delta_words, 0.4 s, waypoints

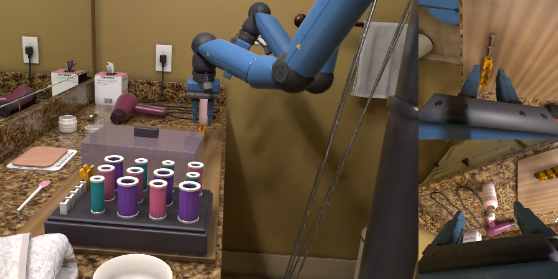R 83 203 1483, -39 92 6, -16 0 -99, 94. L -4 313 1237, 1 98 17, -100 0 5, 33. Base. Camera 399, 2 29 96, 100 -6 0

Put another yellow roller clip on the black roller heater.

R right 0 L right 1 down 43 near 1 tipaway 0 B500500500
